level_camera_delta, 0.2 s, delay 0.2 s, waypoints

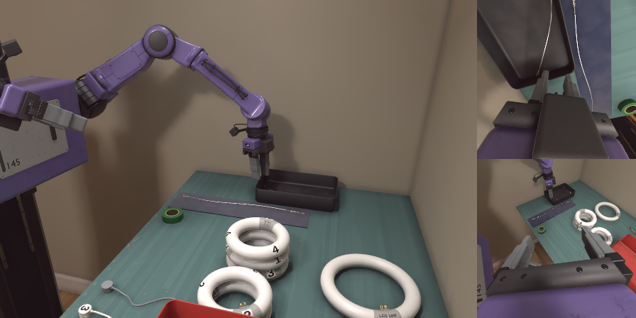R -329 207 669, 67 53 52, 69 -17 -70, 94. L 70 490 1038, 9 99 -8, -70 1 -71, 32. Base. Camera 573, 0 39 92, 100 0 0

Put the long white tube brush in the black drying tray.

R500500500 L346503481495465494510 B500500500
